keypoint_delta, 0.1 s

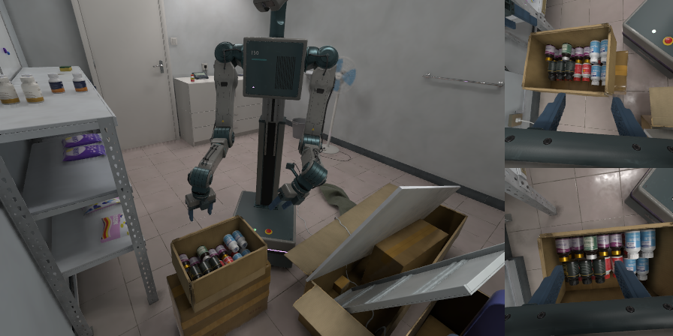R -197 656 792, -11 98 18, 84 0 55, 70. L 120 575 755, -50 84 20, 79 34 52, 63. Camera 1354, 1 47 88, 100 -3 0

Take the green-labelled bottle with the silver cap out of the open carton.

R500502500 L500502500
